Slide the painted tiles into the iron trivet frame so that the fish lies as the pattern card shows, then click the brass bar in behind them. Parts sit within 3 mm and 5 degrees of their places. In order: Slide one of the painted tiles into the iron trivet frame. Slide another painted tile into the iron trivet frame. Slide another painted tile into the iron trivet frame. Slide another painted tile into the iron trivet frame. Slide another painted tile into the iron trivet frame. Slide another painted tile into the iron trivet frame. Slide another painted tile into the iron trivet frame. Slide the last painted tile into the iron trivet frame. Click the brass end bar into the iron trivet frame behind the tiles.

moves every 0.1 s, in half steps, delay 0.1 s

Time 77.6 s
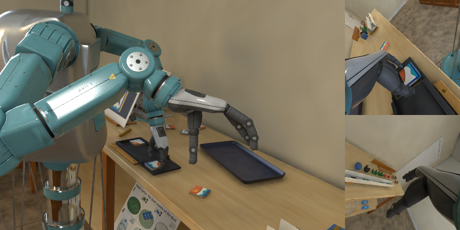C517 R527558393538591481591460488096t515488623i521606624m504606625e427553375 L492633537488598517443479580046t515495624i515411625m506457574e475538607

L484500515i500502500
L483502521
L478502524
L473502529
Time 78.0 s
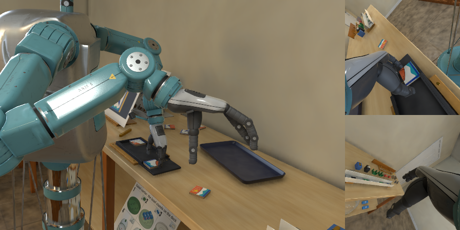C517 R527558394538591481591460488096t515488623i521606624m504606625e427553375 L490632540486597520444476579045t515495624i515412626m506457574e474537608

L469502536e463508539
L465502546e450510548
L459500556i501501500e436508555
L453500565e428502558
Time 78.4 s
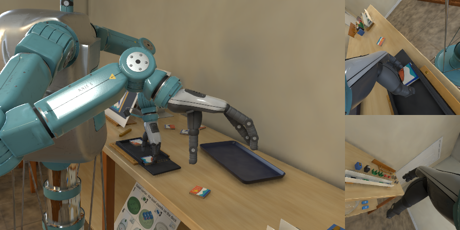C517 R527558393538591481591460488096t515488623i521606624m504606625e427553375 L483632548486597519444476579045t515495624i515412625m506457574e466538617

L452502569e424494557
L452502567i500499500e419494552
L452500567e416490547
L450500569e413486540
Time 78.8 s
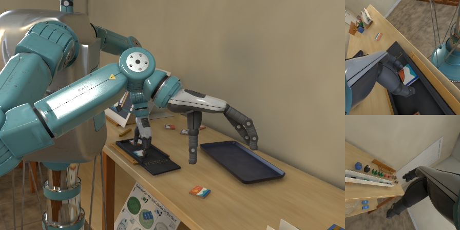C517 R527558394538591481591460488096t515488623i521606624m504606625e426553375 L473632562486597519444476579045t515495624i516413625m506457574e449538629

L450500569e413482534
L455500564e418480527
L462502553e434482518
L473502539e452486512
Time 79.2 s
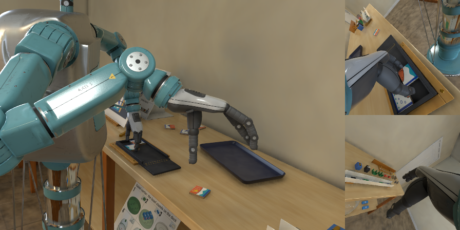C517 R527558394538591481591460489096t515488623i521606624m504606625e427553375 L463632576486597519444476579046t515495624i515412625m506457574e431534636

L482500527500500500500
L488500518
L491500512
L492502508
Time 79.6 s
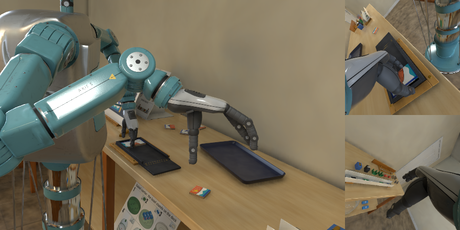C517 R527558394538591481591460488096t515488623i521606624m504606625e427553375 L458632582486597519444476579046t515495624i515412625m506457574e423532638

L493500505
L495500503
hold
Li500502500
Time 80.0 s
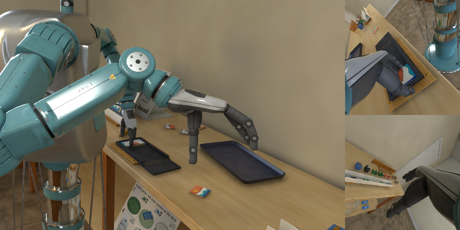C517 R527558394538591481591460488096t515488623i521606624m504606625e427553375 L457632583486597519444476579046t515495624i515410625m506457574e421531638

Li500503500
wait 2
Li500504500e490506500
hold
Le484510498
Li501505501
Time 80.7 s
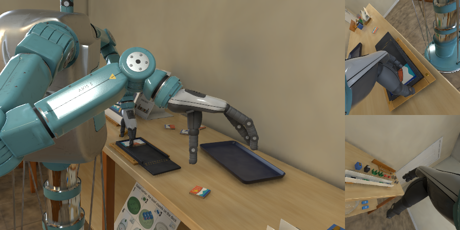C517 R527558394538591481591460488096t515488623i521606624m504606625e427553375 L457632583486597519444476579046t515495624i515410625m506457574e420532638

Le485506501
hold
Le490506500
Le486512497
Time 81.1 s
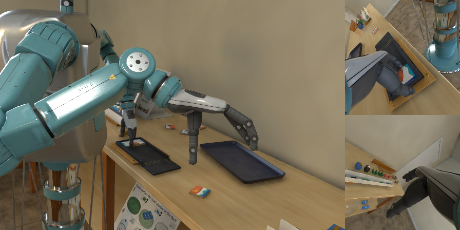C517 R527558393538591481591460488096t515488623i521606624m504606625e427553375 L457632583486597519444476579046t515495624i515411625m506457574e417534638

Li500505500
Le490508498
hold
Le486510497
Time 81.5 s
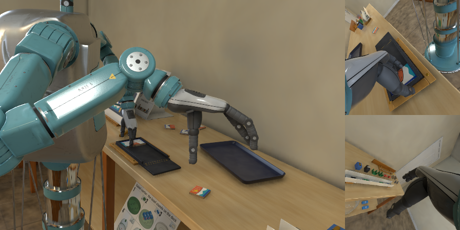C517 R527558393538591481591460488096t515488623i521606624m504606625e427553375 L457632583486597519444476579046t515495624i515411625m506457574e415535637

Li501506500
Le484512497
Le482514496
Le481518494
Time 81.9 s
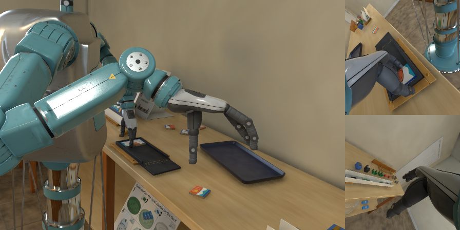C517 R527558394538591481591460488096t515488623i521606624m504606625e426553375 L457632583486597519444476579046t515495624i515412625m506457574e412537637

Le479516495
Le477520493
Li500506501e472524490
Le466530486
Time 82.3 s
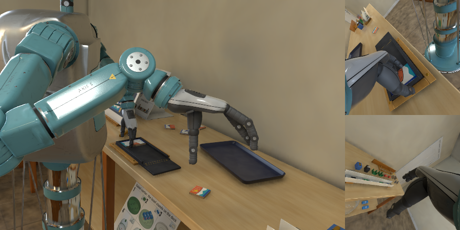C517 R527558393538591481591460488096t515488623i521606624m504606625e427553375 L457632583486597519444476579046t515495624i515411625m506457574e408541636

Le461536481
L500502502e454544475
Li500507500e450552466
L500502502502500498500e450558458
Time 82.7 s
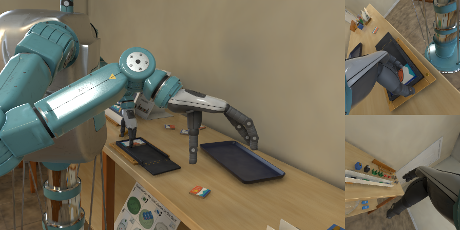C517 R527558393538591481591460488096t515488623i521606624m504606625e427553375 L457632583486597519444476579046t515495624i515411626m506457574e400548632

Le452556457
Le472536469
hold
L500502502i500508500
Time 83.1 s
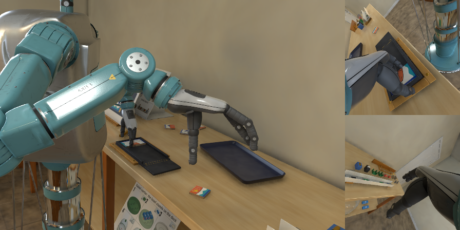C517 R527558393538591481591460488096t515488623i521606624m504606625e427553375 L457632583486597519444476579046t515495624i515411625m506457574e391558624

hold
hold
L502474498500496500500
L504444501500490498500i501509500
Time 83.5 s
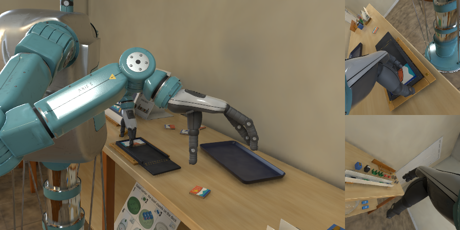C517 R527558393538591481591460488096t515488623i521606624m504606625e427553375 L457632583486597519443476579046t515495624i515411625m506457574e390558624

L508422520501476494500i501503500e474468506
L511414541502462490500i500495500e452472493
L517414563503450488500i500494500e441484479
L522420577503444488500i500495500
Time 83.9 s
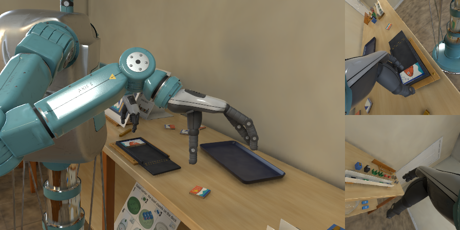C517 R527558394538591481591460488096t515488623i521606624m504606625e427553375 L458615590487598518427479565044t515495624i515415625m506457574e385552625

L529432580503442488500i500498500
L536444578503440486500
L545452576503440486500
L547460574503440488500
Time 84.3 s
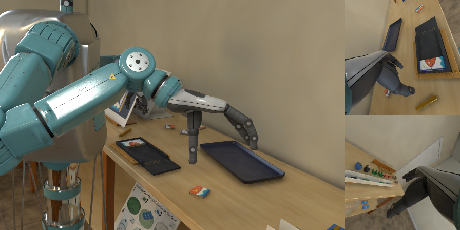C517 R527558394538591481591460488096t515488623i521606624m504606625e427553375 L465602606489598514405486528045t515495624i515412625m506457574e377554620

L547464572500440490500
L548466570501440488500
L550470569502440490500
L551472567502442490500
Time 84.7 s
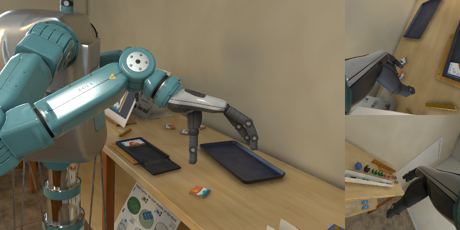C517 R527558394538591481591460488096t515488623i521606624m504606625e427553375 L475594621492599510402493484045t515495624i515412625m506457574e383558621

L551476567500442490500
L550480569500440492500
L554486569500440492500e571482530
L556496570500440492500e570478528
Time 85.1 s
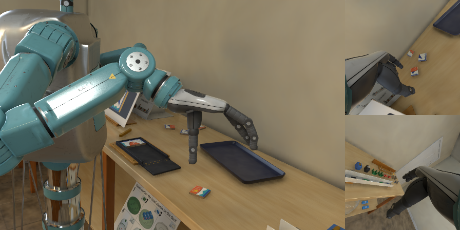C517 R527558394538591481591460488096t515488623i521606624m504606625e427553375 L484590634493600507415498448045t515495624i515412625m506457574e396558626

L554514571500440492500
L550534569499440494500
L543560557497440493500
L533580544497442493500
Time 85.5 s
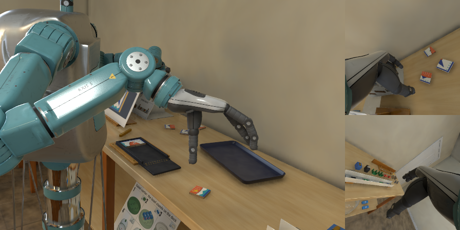C517 R527558394538591481591460488096t515488623i521606624m504606625e427553375 L497593651496600504451501413045t515495624i515412625m506457574e412556630

L523598528497444495500
L511606513499446496500
L505600503499456496500
L502586498498466498500
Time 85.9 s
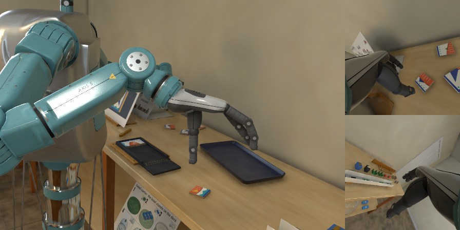C517 R527558394538591481591460488096t515488623i521606624m504606625e427553375 L501613657498600501490501401045t515495624i515412625m506457574e425567622

L500564498498476498500
L498544498500484500500
L498524498500492500500
L500512498
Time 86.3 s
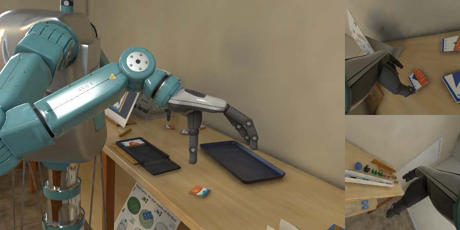C517 R527558394538591481591460488096t515488623i521606624m504606625e427553375 L501625656499600500506500400045t515495624i515412625m506457574e431573616

hold
L500502500500500500500
hold
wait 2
L506516499
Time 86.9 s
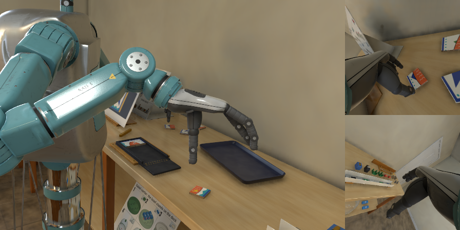C517 R527558394538591481591460488096t515488623i521606624m504606625e427553375 L501626656499600499507500400045t515495624i515412625m506457574e431573615

L513532499
L515542499500498500500
L511544498
L506536499
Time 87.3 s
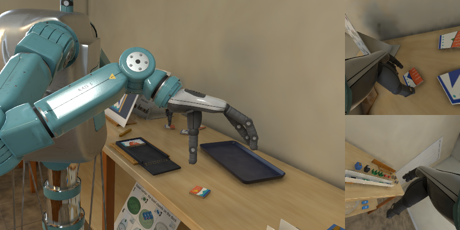C517 R527558394538591481591460488096t515488623i521606624m504606625e427553375 L503631656499600499507499400045t515495624i515412625m506457574e434575613

L502528498
L500514500
hold
hold
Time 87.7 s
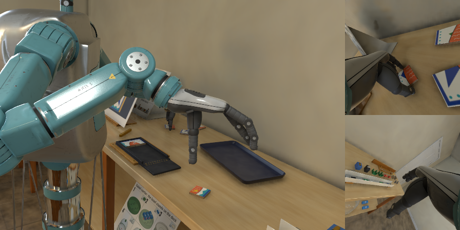C517 R527558393538591481591460488096t515488623i521606624m504606625e427553375 L504637656499600500507500400045t515495624i515412625m506457574e436576611

Lt500498500i500503500
Lt500492500i500509500
Lt500489500i500512500
Lt500489500i500512500
Lt500491500i500505500
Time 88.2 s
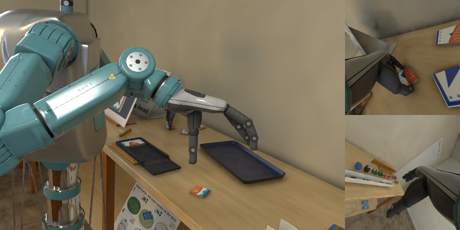C517 R527558393538591481591460488096t515488623i521606624m504606625e427553375 L504637656500600500507500400037t515489624i515418625m506457574e436576611

Lt500501500
Lt500495499i501508499m500500498
Lt501491499i502513499m500500497
L498504498t501489499i502514499m500500497
L498496498t501487498i502515498m500500497
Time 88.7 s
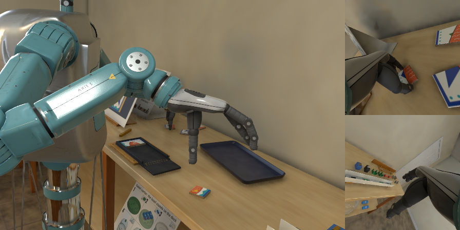C517 R527558394538591481591460488096t515488623i521606624m504606625e427553375 L504637656500600500507500400033t515487624i515421625m506457572e436576611

L500486498m500500497
L500470500t500486499m500500497
L500458500m500500497
L500454500e492486519
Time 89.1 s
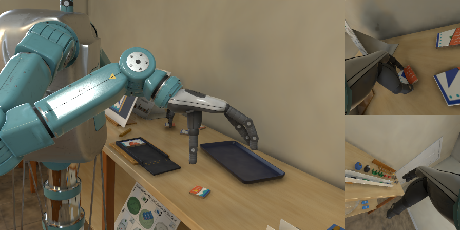C517 R527558394538591481591460488096t515488623i521606624m504606625e427553375 L504633656500600500507500400033t515487624i515422625m506457568e436575612

L500458500t501485498m500500497
L500474500
Lm500500497
hold
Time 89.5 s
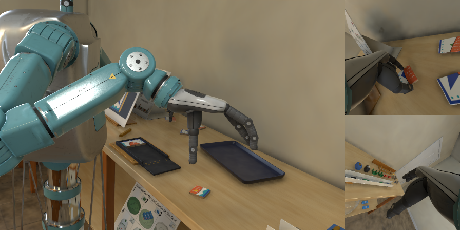C517 R527558394538591481591460488096t515488623i521606624m504606625e427553375 L504626656499600500507500400032t515487625i515422625m507456565e434573615

hold
L502486480502510498500t502486498m500499499
L506472456505520495500
L507472430510532490500
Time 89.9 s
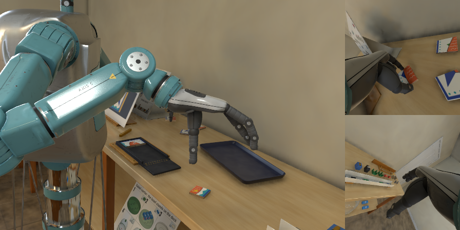C517 R527558394538591481591460489096t515488623i521606624m504606625e427553375 L505624653500600501503501400033t516487624i515422625m507456563e433573615

L508478410515540487500
L508486399518546482500
L510488400521548480500e444506502
L508490401521550480500e452500504
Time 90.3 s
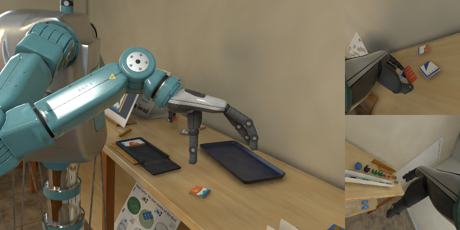C517 R527558394538591481591460488096t515488623i521606624m504606625e427553375 L507620635513598511474514405033t516487624i515422625m507456563e422576615

L509492406521550480500e458498505
L508494410520552484500
L507494412519552488500
L509492412516554493500
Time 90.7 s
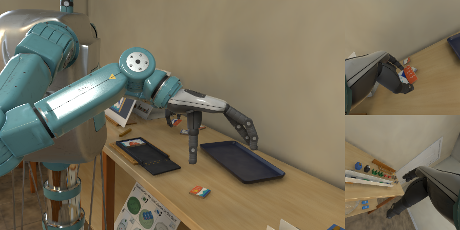C517 R527558394538591481591460488096t515488623i521606624m504606625e427553375 L509618617529594518447532421033t516487624i515422625m507456563e413576616

L511492412513554499500
L509492412512554503500e506480518
L509490414511556505500
L509490414511556505500
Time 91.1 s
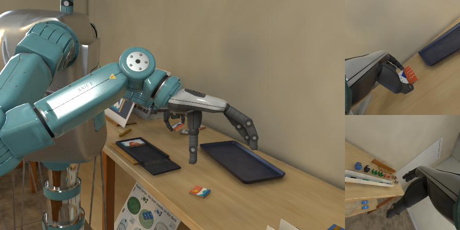C517 R527558394538591481591460489096t515488623i521606624m504606625e427553375 L512616596538591514420540456033t516487624i515422625m507456563e412573618

L509490414511554505500
L507488415511554505500
L503486415511556505500
L501484414510556508500
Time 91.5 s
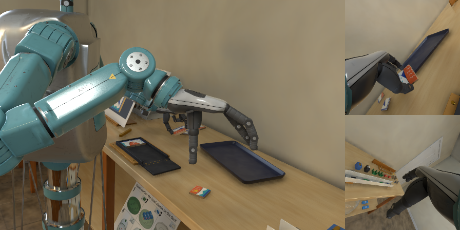C517 R527558394538591481591460488096t515488623i521606624m504606625e427553375 L514614577539592507408539495033t516487624i515422625m507456563e416570620

L499482414509554514500
L493480414508552520500
L486478417509552525500
L477478419508552528500
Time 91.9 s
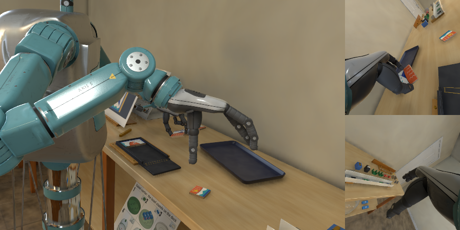C517 R527558394538591481591460488096t515488623i521606624m504606625e427553375 L512610558529596500410528534033t516487624i515422625m507456563e426567622

L471486420508550530500
L471518428508548530500
L476550441508546526500
L487568464505538522500
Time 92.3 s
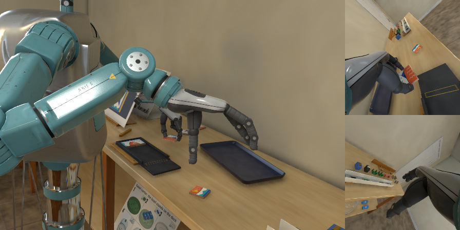C517 R527558394538591481591460488096t515488623i521606624m504606625e427553375 L505612542509600499425507565033t516487624i515422625m507455563e441564620

L495568485503530515500e531502482
L499556496502522509500
L500538500501516504500
L500520500
